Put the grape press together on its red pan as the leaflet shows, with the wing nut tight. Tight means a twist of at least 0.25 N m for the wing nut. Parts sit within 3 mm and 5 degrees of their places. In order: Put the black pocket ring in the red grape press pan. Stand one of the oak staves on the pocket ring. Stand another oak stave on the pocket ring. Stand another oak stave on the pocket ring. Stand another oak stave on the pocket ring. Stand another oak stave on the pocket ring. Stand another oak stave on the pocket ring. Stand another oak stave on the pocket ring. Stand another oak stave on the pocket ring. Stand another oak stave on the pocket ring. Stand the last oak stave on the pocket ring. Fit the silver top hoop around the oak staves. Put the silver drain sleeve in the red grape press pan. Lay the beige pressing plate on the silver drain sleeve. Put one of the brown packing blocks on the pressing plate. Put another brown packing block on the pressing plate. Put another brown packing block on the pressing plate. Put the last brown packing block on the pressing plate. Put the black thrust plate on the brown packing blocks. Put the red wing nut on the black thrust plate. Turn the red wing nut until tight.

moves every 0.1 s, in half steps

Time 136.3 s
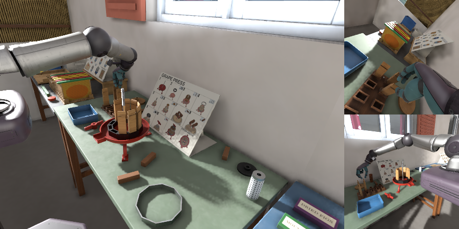C527 R423604540496600504435495576017t515531624i524562625m506562625r490540566l479539559e433528436

R500526500500500498500
R500536500
R500534500t500504500i500495500m500495500
R498524498
Rt500504500i500495500m500495500
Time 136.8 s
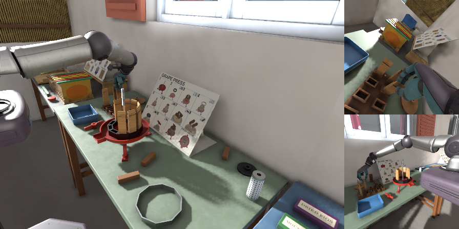C527 R423610540497600504435495576009t515534624i524558626m506558625r490540566l479539559e433531437

R498502498t500504500i500494500m500495500
Rt500504500i500495500m500495500
Rt500504500i500494500m500495500
Rt500503499i499497499m500498499
Rt501512496i498494497m499495497r500500498l500500499
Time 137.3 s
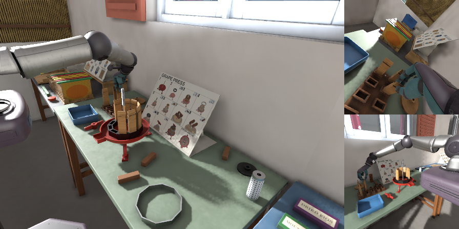C527 R423610540497600504435495576004t515535625i524554626m506554626r490540566l479539559e433531437

Rt502521491i497491495m499492495r500500497l501500497
Rt503523490i497489495m499491494
R498492498t503523491m500490495r500500497l501501497
R499468496t502521492r500500497l501500497
R499440494500496498500i498488495
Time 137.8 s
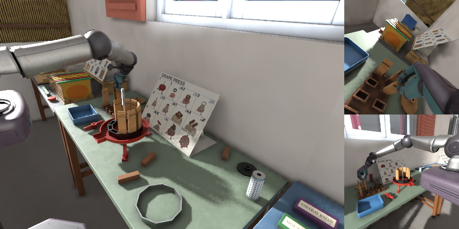C527 R423608540497600504435495576002t515538624i524554625m507554625r490540561l480539555e433531437

R503428478503482497500r500500497l500500498
R503434458508462493500
R506450434512442492500
R506464415516428491500t503522491i496489496m498489494r500501498l500501498
R510470390518426494500
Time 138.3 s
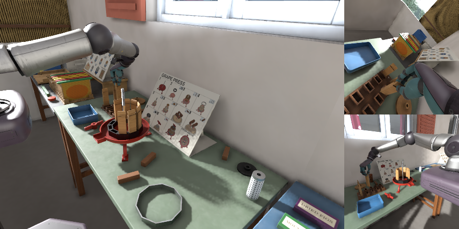C527 R424597530500599510414495551002t515537624i524554625m507554625r491540558l479540552e437524430

R510470367517430496500
R513468347513448499500r499501499l500501499
R513464337e548454363
R514464333502486500500
R512464331r500501499l500501500
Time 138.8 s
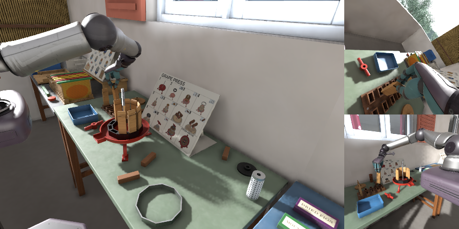C527 R426590500498598517403494525002t515537624i523554626m507554625r490541557l478541551e446517407

R512464331
R512466331
R512466333
R511466335
R511470347
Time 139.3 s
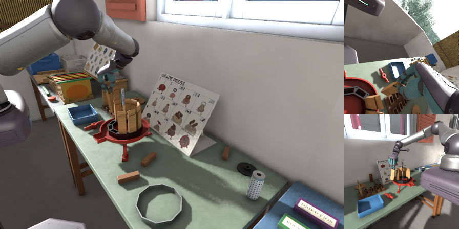C527 R429583467498598517403494524002t515537624i523554626m507554625r490542556l478542551e446505376

R509478365
R505500401
R502520435
R501524466
hold
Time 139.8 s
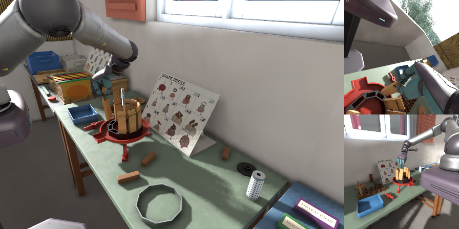C527 R430584450497599517403493524002t515537624i523554626m507554625r490542556l478542551e441502359

hold
hold
R498500500
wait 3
R498502502
hold
hold
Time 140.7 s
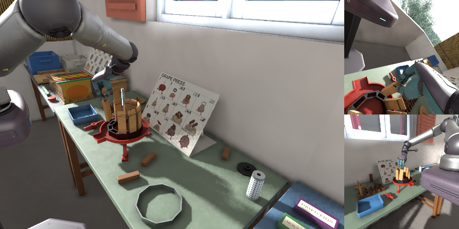C527 R430585450497599517403493524002t515537624i523554626m507554625r490542556l478542551e441503359

hold
hold
R509504498502502500500
R515508497502504500500
R519510498502506500500
R515510499
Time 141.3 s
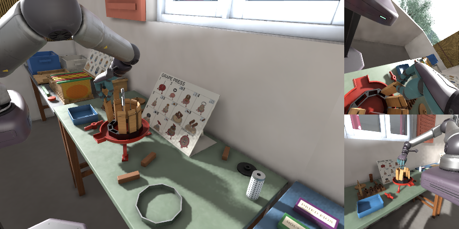C527 R432586450497598517404493526002t515537624i523554626m507554625r490542556l478542551e442504358

R508508500
hold
hold
R500500500
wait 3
R498498500498500500500
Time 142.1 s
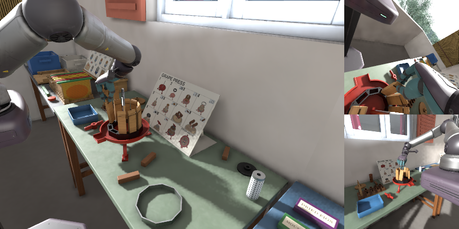C527 R433587450497598518404493527002t515537624i523554626m507554625r490542556l478542551e442505358

R498500500
R498502500
R500506498
R500506498
R498506498
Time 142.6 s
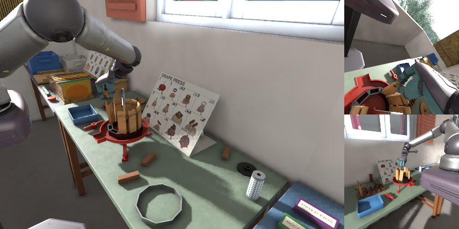C527 R433588450498599517404493527002t515537624i523554626m507554625r490542556l478542551e443505359

hold
R497502495
R497500493e502506492
R499500494498500500500
R500500502496500501500t504522491i498490496m498489494r500501499
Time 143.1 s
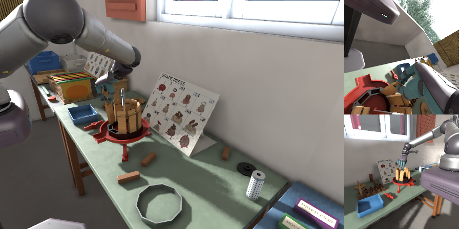C527 R433589449498599516404493527002t515537624i524554626m507554625r490542556l478542551e443505358

R500500508491500502500
R501502515489500504500
R501502513487500503500
R502504511
R502504509491500502500
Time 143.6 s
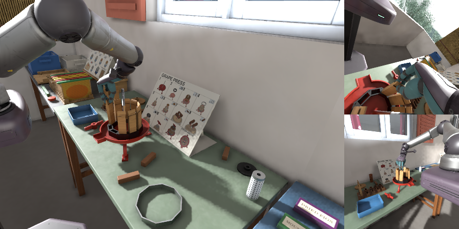C527 R434589451496599509404493527002t516537624i524554626m506554625r490543556l478542551e444505364

R501504506
R502506509494500501500
R502506509494500501500
R502508511491500502500
R502508511491500502500
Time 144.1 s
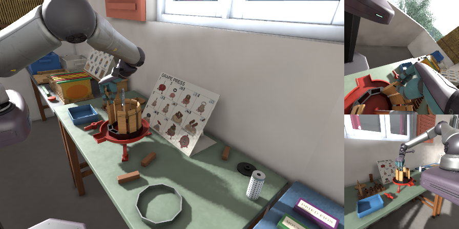C527 R434591453494600504404493528002t515537624i524554626m506554625r490543556l478542551e445506368

R500508510
R501510506496500501500
R500512502t503522491m499490495
R500514500
R498514500t501511496i499495498m500495498
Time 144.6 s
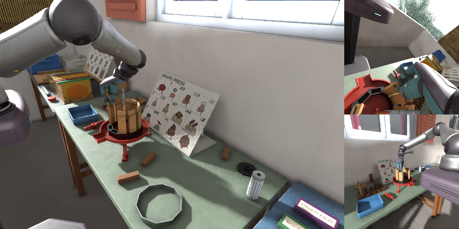C527 R434593454493600502404493528002t515537624i524554626m505554625r490543556l478542551e447508371

R500512500t501500500i500499500m501500500
R498510500t500498500i500502500m501502500
Rt500496500i500504500m500504500
Rt500494499i499508499m500507499r500499502l500499501
Rt500495500i500508500m500506500r500497503l501498505
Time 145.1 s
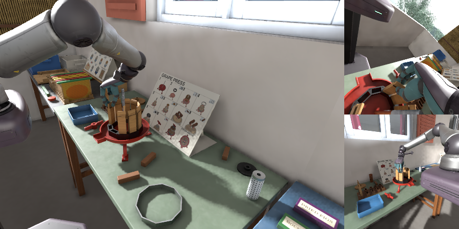C527 R434595454493600502404493528013t515532624i524559625m506560625r490542557l478541552e447509371

Rt500498500i500505500r500498506l500499503
Rr500499504l501498504
R498496498m500501500l501498503
R498472500r500501504l501498503
R495448503l500500502
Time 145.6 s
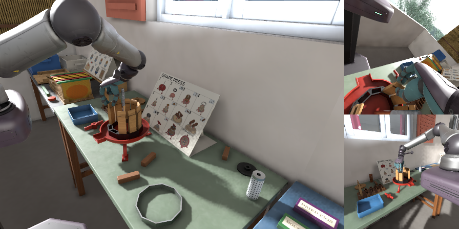C527 R434593454493600502404493528017t515531624i524563626m506563625r490541563l479538557e447508371

R484444517500504500500
R468456536500508500500r500500502l500500501
R442482561500516500500r500499501l500500502
R422500585500520498500
R406514602500524498500r500499501
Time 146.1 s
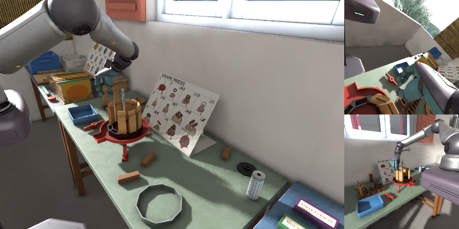C527 R425587465494600502407494536017t515531624i524563626m506563625r490540566l478539560e445503376

R400522613500526500500
R402524622500530500500
R410524630500530500500
R423524639500530498500
R436524644502530498500
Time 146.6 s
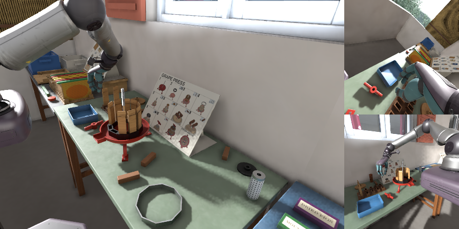C527 R407592490495600502416495553017t515531624i524563626m506563625r490540566l478539560e443503397

R453524649502530498500
R467524654502530498500
R480524657502530498500
R488524657502530498500
R495524646500528498500
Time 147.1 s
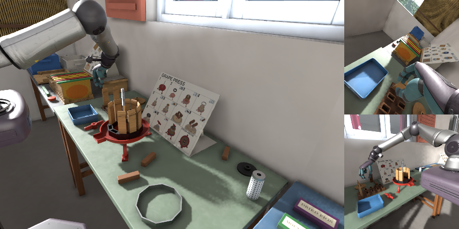C527 R402597522496600503428495569017t515531624i524563626m506563625r490540566l478539560e436508422

R498526631500524498500
R500536596502518498500
R499544561502512498500
R502536529
hold
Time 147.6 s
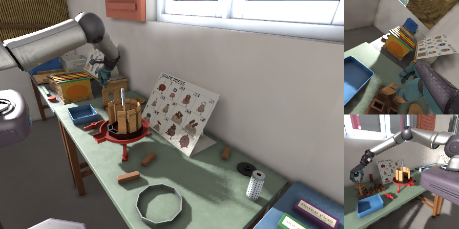C527 R402604538496600503436495576017t515531624i524563626m506563625r490540566l478539560e429517437

hold
hold
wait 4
R499496496
hold
hold
